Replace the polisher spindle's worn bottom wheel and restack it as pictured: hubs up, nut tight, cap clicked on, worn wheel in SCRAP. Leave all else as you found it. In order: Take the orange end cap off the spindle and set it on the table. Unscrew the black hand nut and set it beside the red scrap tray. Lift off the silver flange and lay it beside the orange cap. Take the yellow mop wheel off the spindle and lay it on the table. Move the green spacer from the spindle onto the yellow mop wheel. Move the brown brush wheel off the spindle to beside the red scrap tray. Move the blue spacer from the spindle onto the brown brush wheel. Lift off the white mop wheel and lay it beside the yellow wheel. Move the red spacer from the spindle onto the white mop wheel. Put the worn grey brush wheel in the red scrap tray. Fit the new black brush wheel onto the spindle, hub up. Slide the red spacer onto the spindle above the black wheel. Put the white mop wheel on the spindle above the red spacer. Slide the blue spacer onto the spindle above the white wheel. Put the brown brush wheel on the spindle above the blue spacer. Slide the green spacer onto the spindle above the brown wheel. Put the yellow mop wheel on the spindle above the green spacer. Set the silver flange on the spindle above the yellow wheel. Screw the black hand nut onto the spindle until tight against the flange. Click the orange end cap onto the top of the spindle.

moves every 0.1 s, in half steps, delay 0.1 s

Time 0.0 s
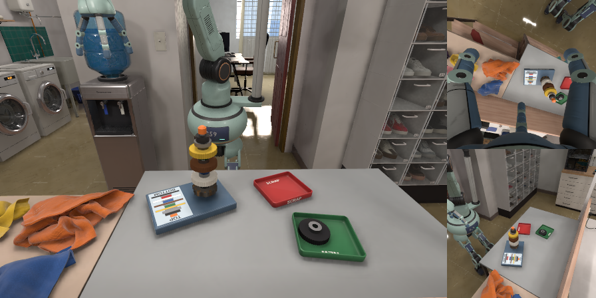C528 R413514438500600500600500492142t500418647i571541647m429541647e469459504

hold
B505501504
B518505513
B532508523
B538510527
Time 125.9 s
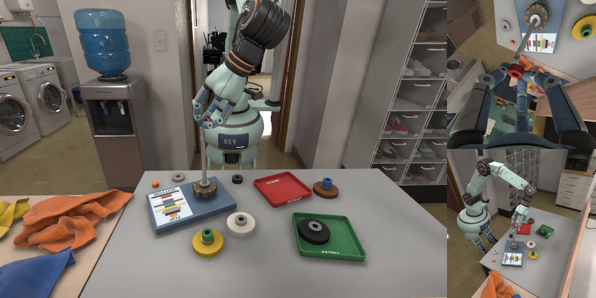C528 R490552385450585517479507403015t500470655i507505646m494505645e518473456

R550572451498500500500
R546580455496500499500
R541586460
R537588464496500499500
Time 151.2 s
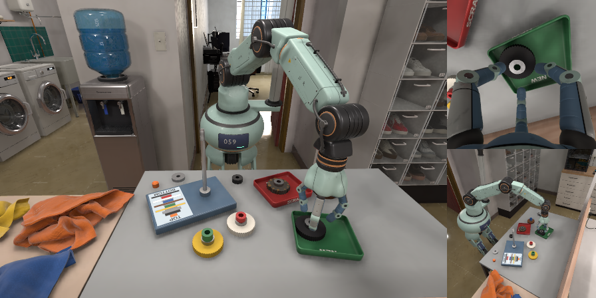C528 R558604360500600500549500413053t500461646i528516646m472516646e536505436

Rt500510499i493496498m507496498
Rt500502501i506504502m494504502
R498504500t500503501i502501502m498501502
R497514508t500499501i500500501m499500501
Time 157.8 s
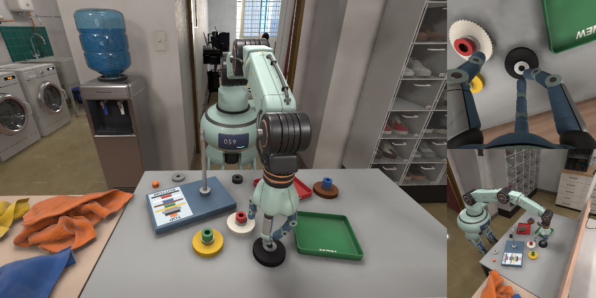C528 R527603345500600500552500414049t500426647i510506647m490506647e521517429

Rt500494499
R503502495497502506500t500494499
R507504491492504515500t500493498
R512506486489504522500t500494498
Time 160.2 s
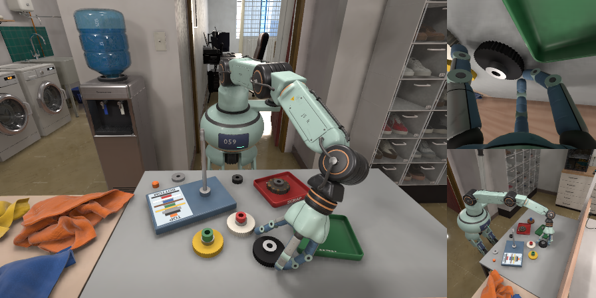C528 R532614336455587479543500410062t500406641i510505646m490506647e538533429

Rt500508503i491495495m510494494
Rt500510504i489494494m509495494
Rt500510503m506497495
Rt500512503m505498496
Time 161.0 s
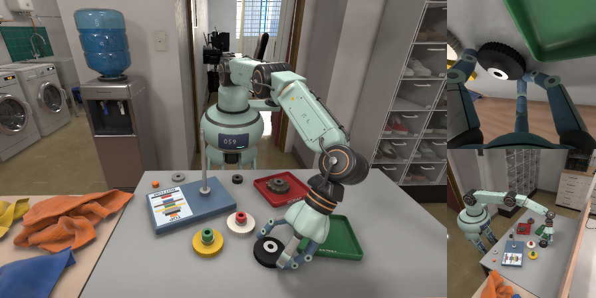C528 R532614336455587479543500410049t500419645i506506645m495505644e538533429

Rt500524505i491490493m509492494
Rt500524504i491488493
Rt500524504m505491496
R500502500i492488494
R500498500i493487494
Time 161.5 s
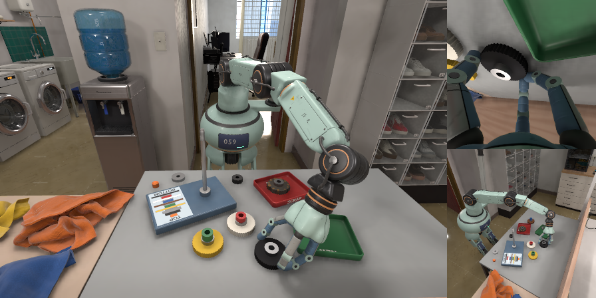C528 R532614336455587479543500410049t500423646i506509646m495508644e538533429

R500480500
R498456502500502500500
R486432514498506500500
R474418530500512500500
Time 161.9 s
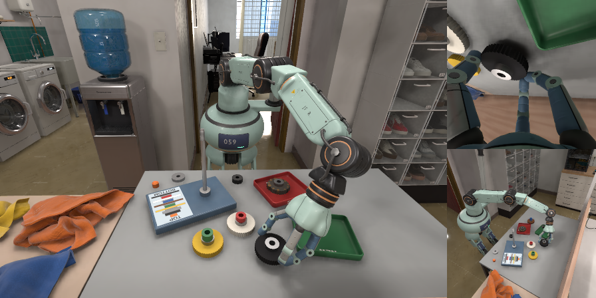C528 R532608337455587479542500409049t500423646i507510646m495508644e538529430

R463414541502518500500
R456418549502520500500
R455422551500522500500
R453420553500522502500
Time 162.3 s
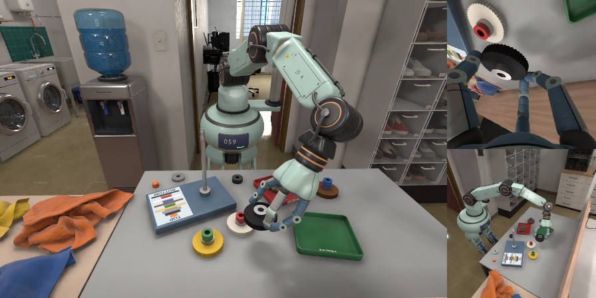C528 R524590346453587484530499405049t500423646i507510646m495508645e534509434

R453420553502522502500
R455422551502522500500
R455420551502522500500
R453422551502522500500
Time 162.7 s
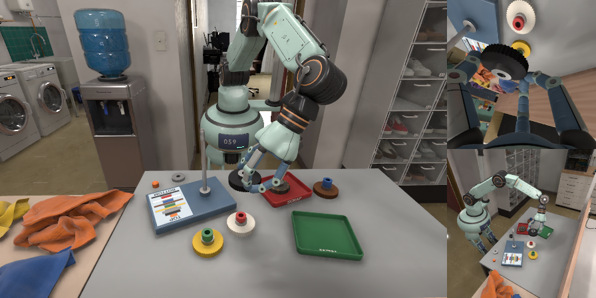C528 R514573357451587492515499401049t500423646i507510646m495508645e528491442

R451424551502524500500
R447426554502524500500
R443434556502522502500
R439440557502522502500
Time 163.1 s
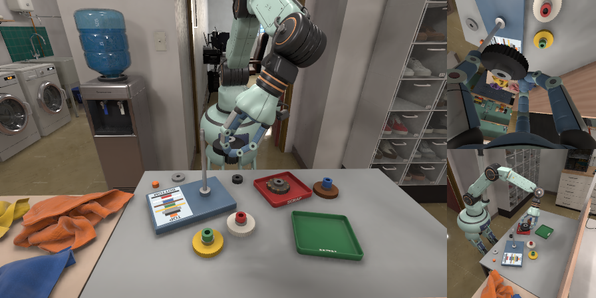C528 R503557369450587501498499400049t500423646i507510646m495508645e523479450

R433452558502522500500
R433464556500522500500
R446480544500518500500
R460490530502512502500
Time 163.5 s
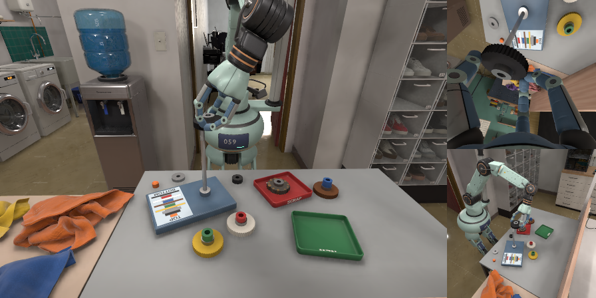C528 R489548382451587508482499402049t500423646i507510646m495508645e516470459

R480496515502506502500
hold
R500500500
hold
R500502500
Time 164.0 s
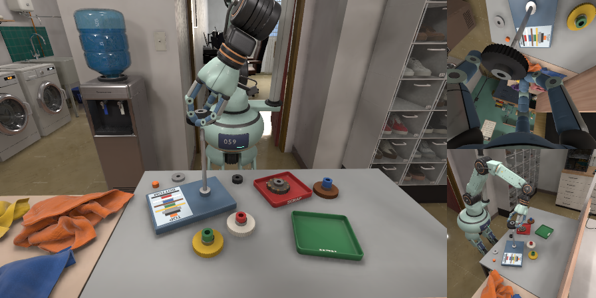C528 R485547385451587511478500402049t500423646i507510646m495508645e514468461

R502514500498500502500
R502528500
R502530500498500502500
R502528500
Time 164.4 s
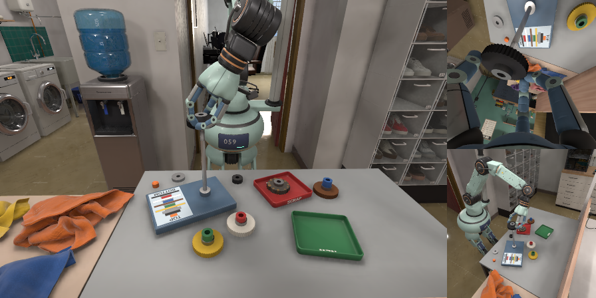C528 R485550385450586510478499402049t500423646i507510646m495508645e515468461

R502530500
R500534502
R500536500
R500534500
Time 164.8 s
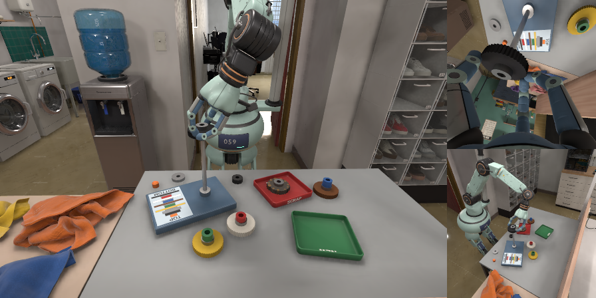C528 R485557385449586510478498402049t500423646i507510646m495508645e515470459

R500522500
hold
hold
R500522500
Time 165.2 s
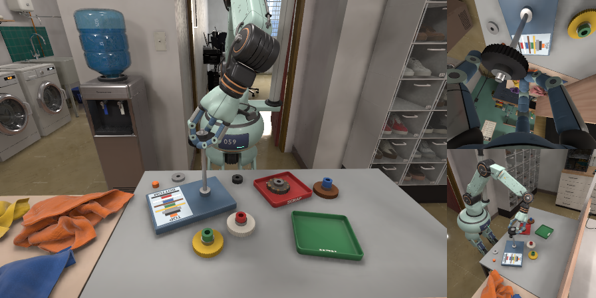C528 R485562385449586510478498402049t500423646i507510646m495508645e515471458

R502550500
R502578500
R500596500
R500604498
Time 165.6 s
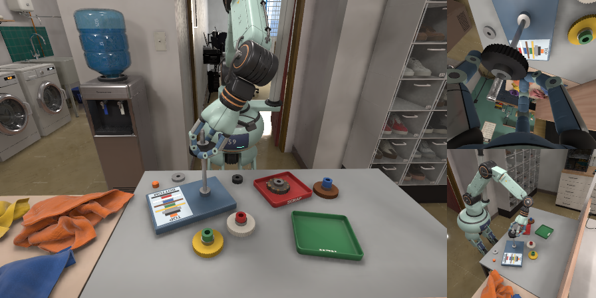C528 R485572385450586510478498402049t500423646i507510646m495508645e515475454

R500604500
R500594500
R502578500
R500554500m506491495
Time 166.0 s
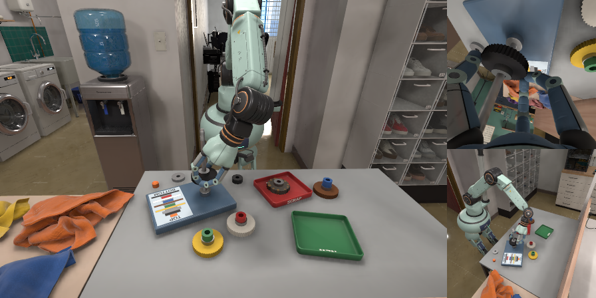C528 R485594385449586510478498402049t500423646i507510646m495508645e515484445

R500534500
R500514500m506492495
hold
hold
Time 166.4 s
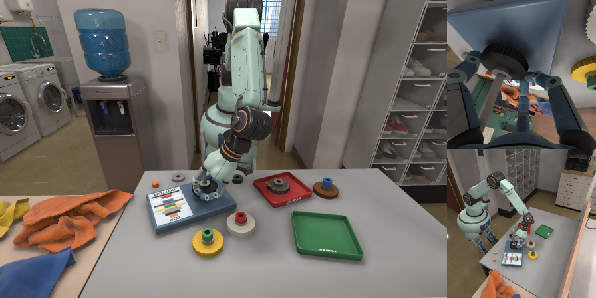C528 R485603385450586510478498402049t500424646i507510646m496509644e515489442

R500500500
hold
Rt500498501i505503500m495503500
Rt500496500
Rt500495500i506502500m494502500
Rt500492497i505501500m494503500
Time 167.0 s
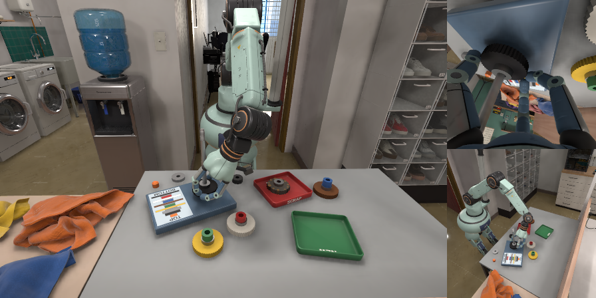C528 R485603385450586510478498402055t500421646i509512646m493510644e515489442

Rt500492497i502498500m496500501
Rt500493498i500497501m497498502
Rt500496499i500496501m499497502
Rt500495498i500497500m500497501
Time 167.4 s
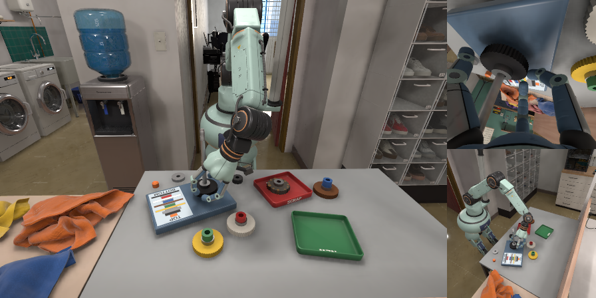C528 R485603385450586510478498402066t500411643i513511647m487510646e515489442

Rt500493497i500497500
Ri499498499m500499500
Rt500496497i499498499
Rt500500499i499498499
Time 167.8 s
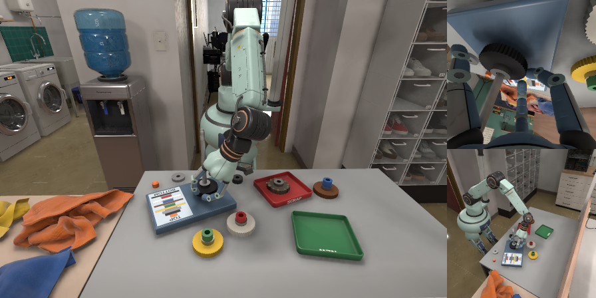C528 R485603385450586510478498402069t500403640i513508647m487508646e515489442

Rt500500499i499498499
R507494495t500498499
R518484487t500499500
R535478477t500499500
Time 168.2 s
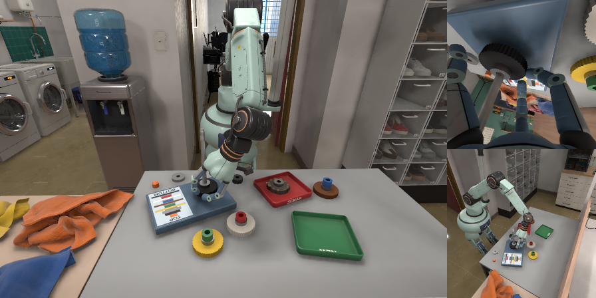C528 R486602384450586510478498402069t500403639i513507646m487508646e516489442

R552478467502500500500t500499500i500501501
R562488451506500499500i501501501
R566504438508500501500t500501500
R564514435508500501500t500501500
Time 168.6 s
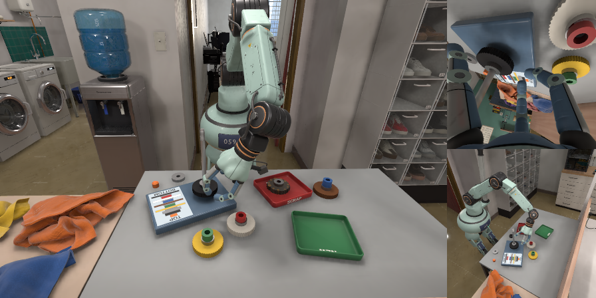C528 R496598377450586511478500402070t500401639i513507647m487508646e520493440

R560514435508500499500
R551512446506498499500
R537508461t500499500
R523504475500500502500
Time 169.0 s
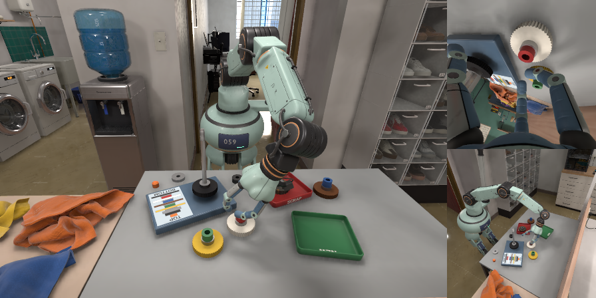C528 R510601363450585517479507403070t500402639i513507647m487508646e528515431

R509502489500500500500
Rt500502501
hold
Rt500501500
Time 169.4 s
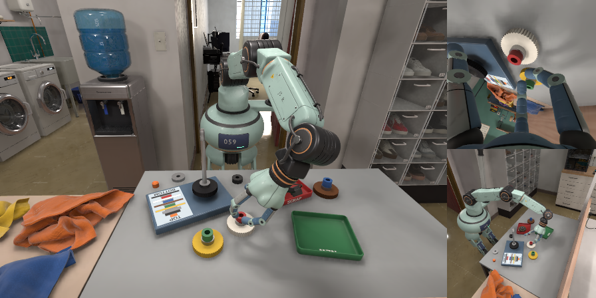C528 R512602360450585517478507403070t500402639i513507647m487508646e529518430

R500508500t500499499
R501522504t500498499
R501532506
R503530508
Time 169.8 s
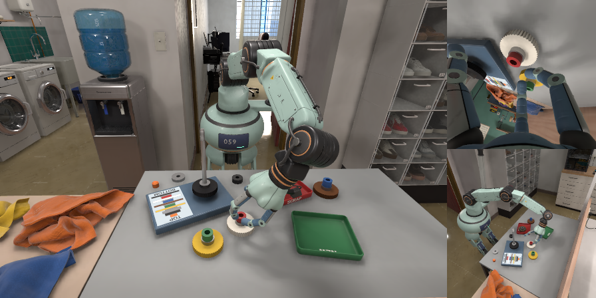C528 R512605361450585517479507403070t500401639i513507647m487508646e529519430

R503522506t500501501
R501510504
hold
hold
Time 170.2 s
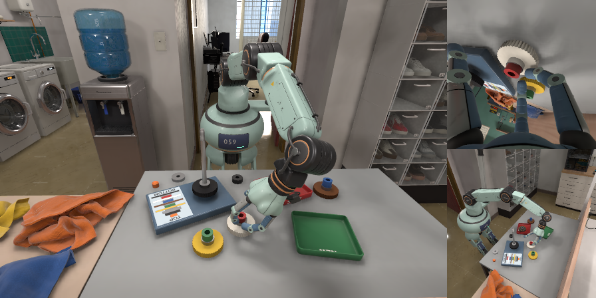C528 R512609362450585517479507403070t500402639i513507647m487508646e529520430

Ri495497499m503497500
Rt500504502
Rt500512507i495497499m504497500
Rt500513507i495497498m505497499
Rt500514506i495497498m506497498
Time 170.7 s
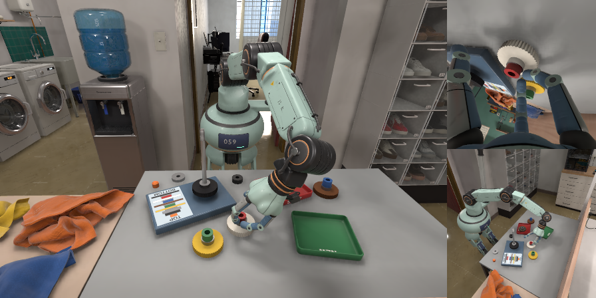C528 R512609362450585517479507403058t500410644i508505646m490505646e529520430

Rt500514506m505497498
Rt500514505
Rt500515504
Rt500515503
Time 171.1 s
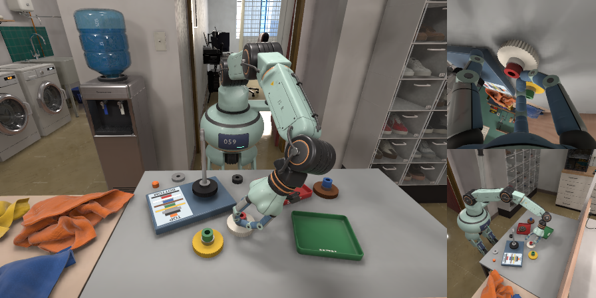C528 R512609362450585517479507403043t500425651i506502645m493503645e529520430

Rt500515503
Rt500515502
Rt500515501
Rt500515500
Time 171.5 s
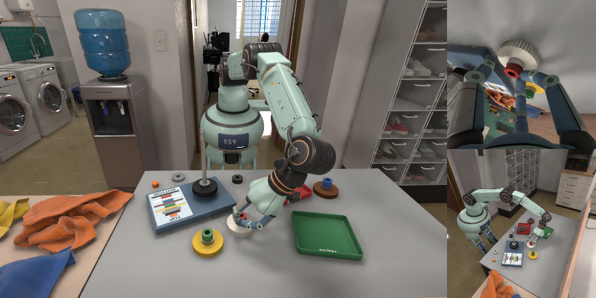C528 R512609362450585517479507403030t500445655i506502645m493503645e529520430

Rt500515499
Rt500515498
Rt500515498
Rt500515497
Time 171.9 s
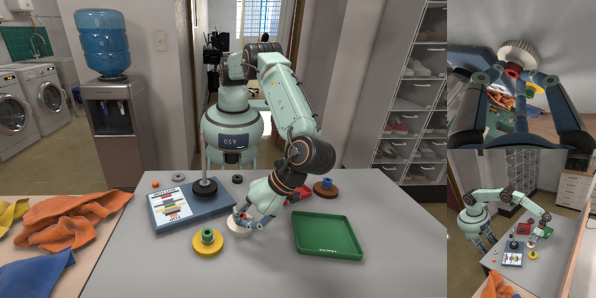C528 R512609362450585517479507403018t500464654i506502645m493503646e529520430

Rt500515496
Rt500516496i496497498
Rt500516496i494494497m505494497
Rt500516495i495492496m505491495
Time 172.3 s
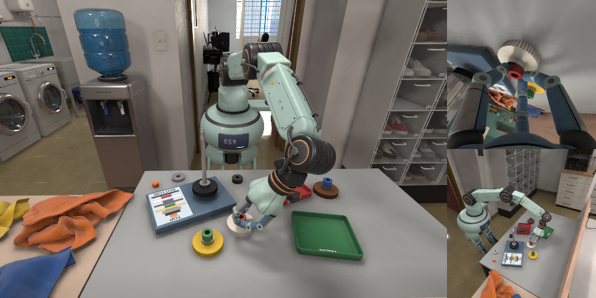C528 R512608362450585517479507403016t500470653i506506646m493507646e529520430

R500498500t500516495i495490495
R500480500i496492496m504493496
R498458500
R493432507
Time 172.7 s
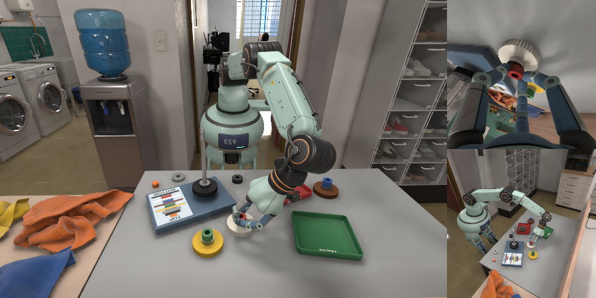C528 R512607362450585517479507403016t500470652i506506646m493507646e529518430

R486416516
R479408523
R474406528
R472408530
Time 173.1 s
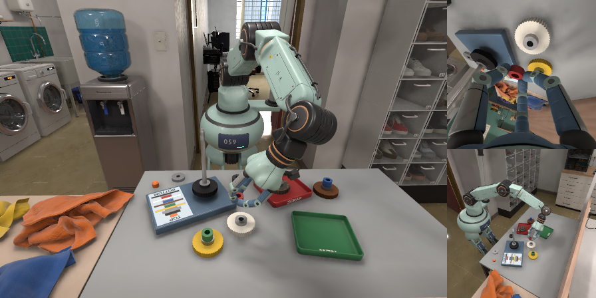C528 R509590365450585516479506402016t500470652i506506646m492507646e527504434

R470410530
R467412535
R463416539
R460420544
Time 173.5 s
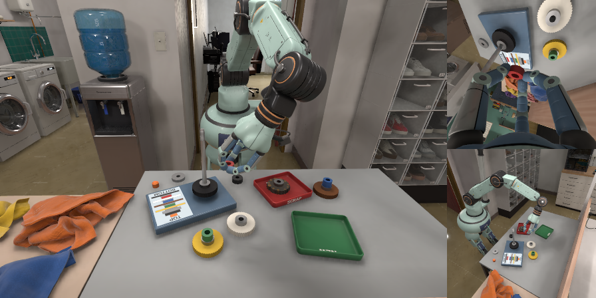C528 R503570372450585516479506402016t500470652i506506646m492507646e523488443

R456426547
R451434551
R451446551
R460460544
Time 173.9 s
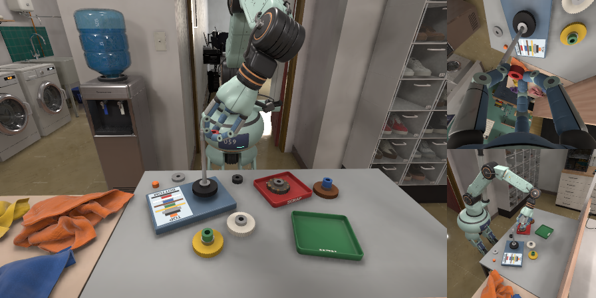C528 R493554382450585516479506402016t500470652i506506646m492507646e518474455

R472476530
R486490514
hold
R500500500
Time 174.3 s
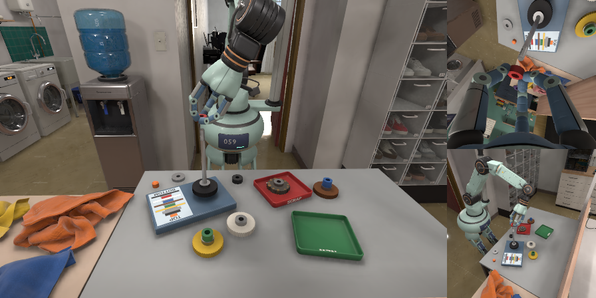C528 R486548389450585517479507403016t500470652i506506646m492507646e515468462

R500500500
R500502500
R500516502496500501500
R501528506490500499500
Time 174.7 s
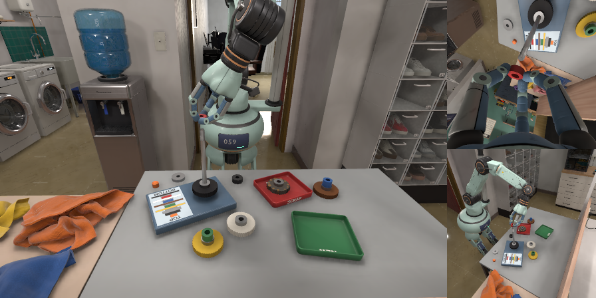C528 R486549389450585516479506403016t500470652i506506646m492507646e515468461

R501530506492500499500
R501528504494500499500
R500532500
R500534498
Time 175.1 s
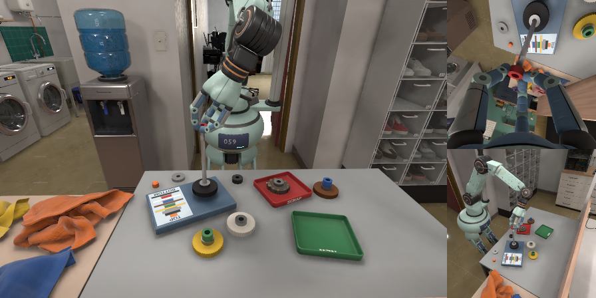C528 R487555390450586512479501402016t500470652i506506646m492507646e515467463

R500538498
R500536500
R500522502
R500508500
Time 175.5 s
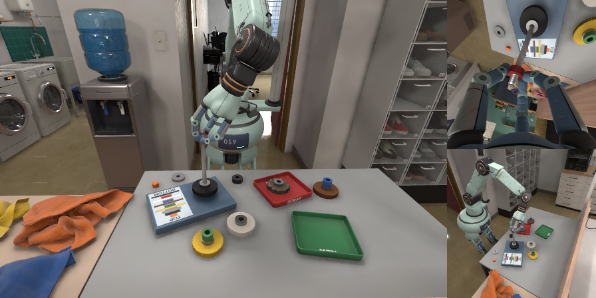C528 R486563390450586512478501402016t500470652i506506646m492507646e515469460

hold
hold
R500518500
R500542500
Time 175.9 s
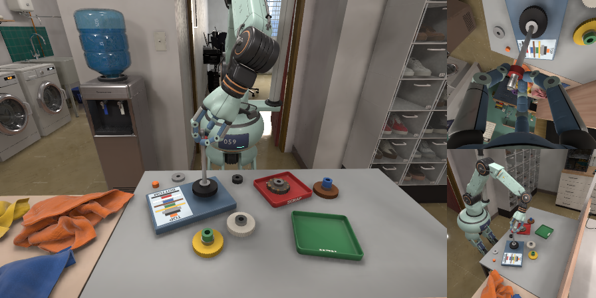C528 R486564390450586512479501402016t500470652i506506646m492507646e515469460

R500566500
R502584500
R502592498
R500592500500500500500
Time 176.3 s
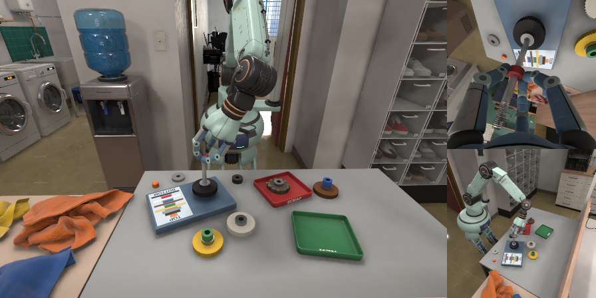C528 R487579390450586512479501402016t500470652i506506646m492507646e516474455

R500580500
R500562500
R500544500
R500528500
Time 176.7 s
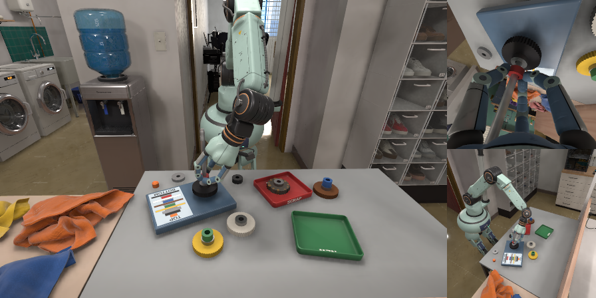C528 R487595390450586512478501402016t500470652i506506646m492507646e516482447

hold
R500502500
hold
hold
Rt500495499i504502500m496502500
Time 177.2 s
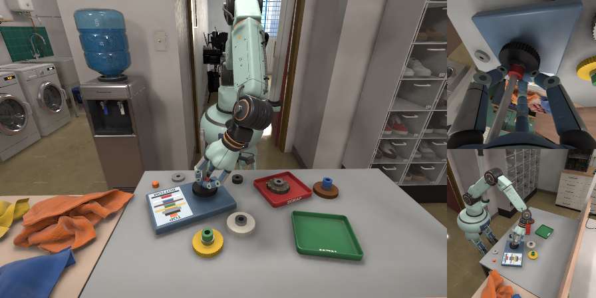C528 R487598390450586512478501402016t500471652i506506646m492507646e516484446

Rt500487501
Rt500487501
Rt500487501i504502500m496502500
Rt500487500i505501501m497500501
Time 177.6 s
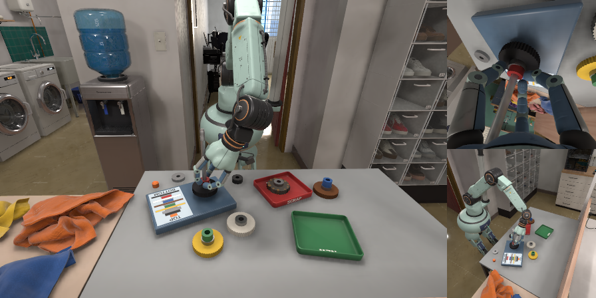C528 R487598390450586512478501402028t500460653i509508646m489509646e516484446

Rt500487500i504500501m498499501
Rt500487499
Rt500487498
Rt500487498
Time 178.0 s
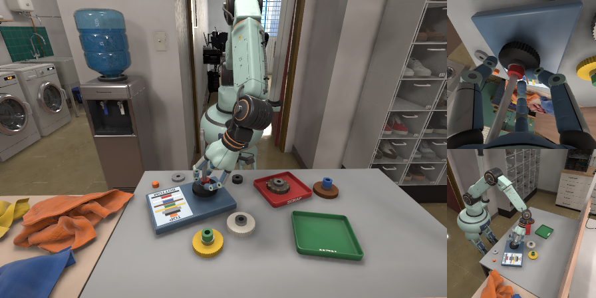C528 R487598390450586512478501402043t500444653i513508646m486508647e516484446

Rt500487497
Rt500487497
Rt500487496
R502498500t500483493
